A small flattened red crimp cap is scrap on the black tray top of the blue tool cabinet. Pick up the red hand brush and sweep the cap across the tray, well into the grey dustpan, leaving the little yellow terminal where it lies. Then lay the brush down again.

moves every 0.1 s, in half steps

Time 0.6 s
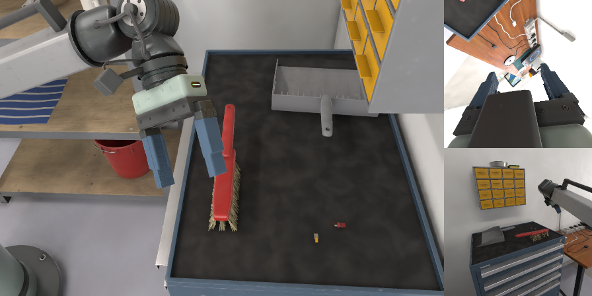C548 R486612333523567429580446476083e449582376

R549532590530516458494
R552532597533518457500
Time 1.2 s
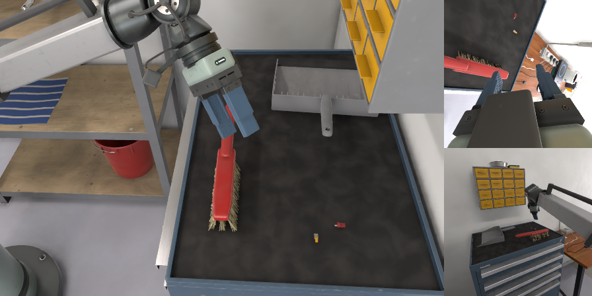C548 R503623366541577451544436437067e455586393

R548534599541522475495
R548534599543524479500
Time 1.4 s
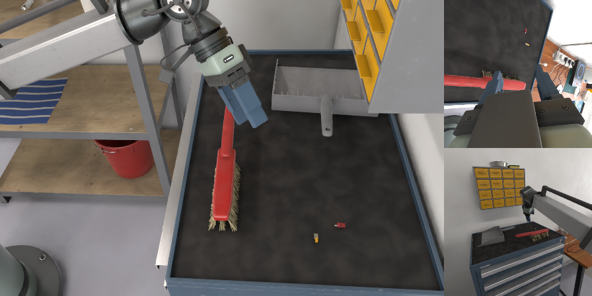C548 R509626376545580459532443424062e458588398

R548532599543524483494
R548532599542526486500
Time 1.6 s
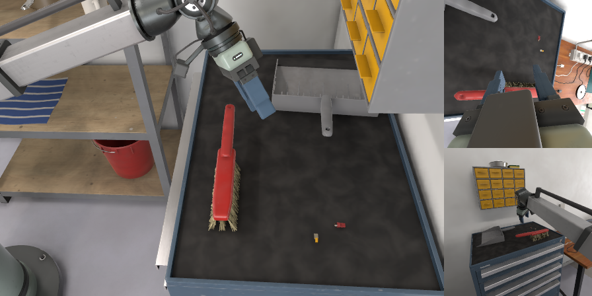C548 R514630387546583468521455413056e463590404

R547532602542526490495
R546534598541528495500
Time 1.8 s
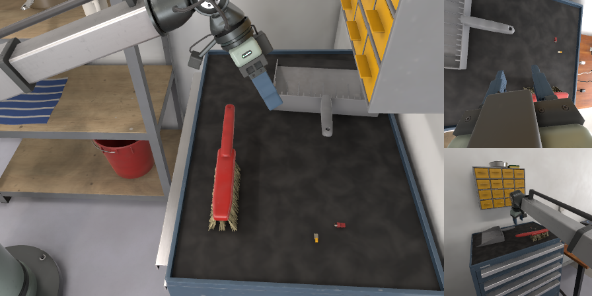C548 R520634398546585476510468406051e468591409

R547532600540528497496
R545530596537528499500
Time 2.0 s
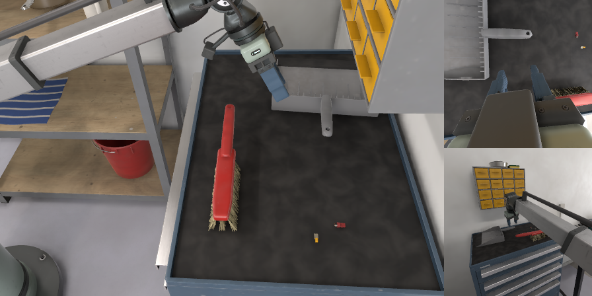C548 R525637409545588484499482402047e474593415

R541528587533526501500
R531524569526522504500
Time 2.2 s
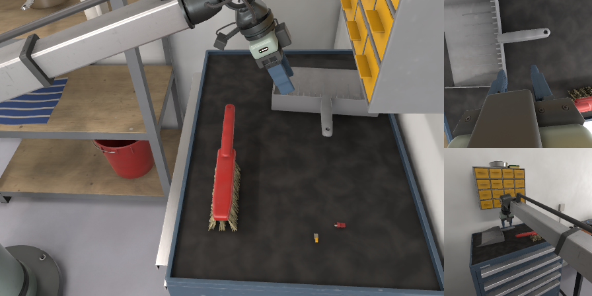C548 R529640418543590490489494401047e479595420

R520516546517516503500
R511508526510508502500
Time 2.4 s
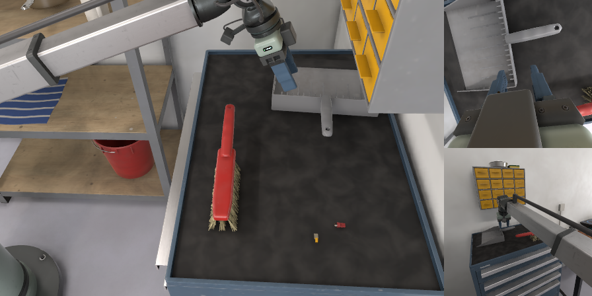C548 R531642422542591492484499401047e483596423

R505502511504502500497
R501500502502500499497
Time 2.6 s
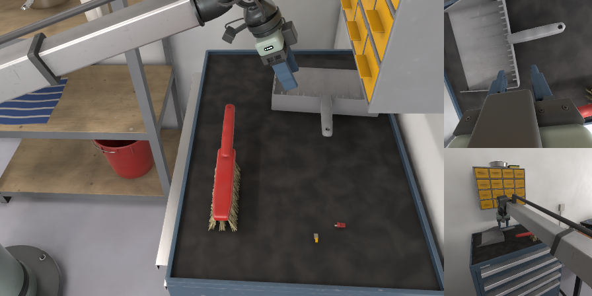C548 R532642423542591493484500401047e484596424

R500500500500500500497
R500500500500500500497
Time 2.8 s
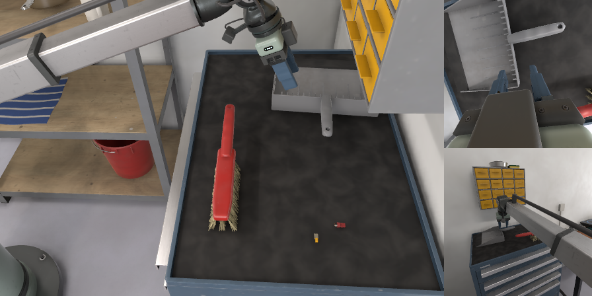C548 R531642423541591493483500401044e484596424

R500500500
hold
hold
